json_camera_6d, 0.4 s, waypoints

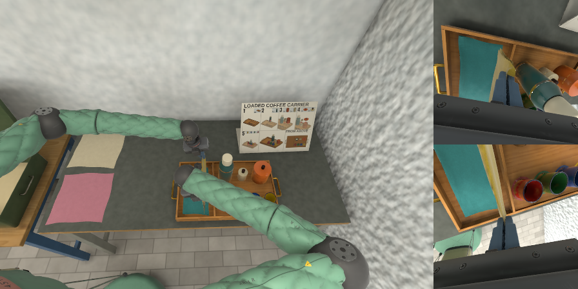R -62 230 943, 23 55 80, 97 -16 -16, 2. L -70 57 1063, 23 55 80, 97 -16 -17, 2. Base. Camera 1902, 3 -58 -82
{"right": {"position": [-0.062, 0.230, 0.943], "rotation": [-0.037, -0.820, 0.572, 0.973, -0.159, -0.164], "gripper": 0.002}, "left": {"position": [-0.070, 0.057, 1.063], "rotation": [-0.036, -0.819, 0.573, 0.973, -0.160, -0.167], "gripper": 0.002}, "base": [0.000, 0.000, 0.000]}

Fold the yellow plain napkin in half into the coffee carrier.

{"right": {"position": [-0.054, 0.238, 0.956], "rotation": [-0.033, -0.819, 0.572, 0.961, -0.184, -0.207], "gripper": 0.003}, "left": {"position": [-0.061, 0.066, 1.078], "rotation": [-0.030, -0.815, 0.578, 0.960, -0.184, -0.210], "gripper": 0.002}, "base": [0.000, 0.000, -0.001]}
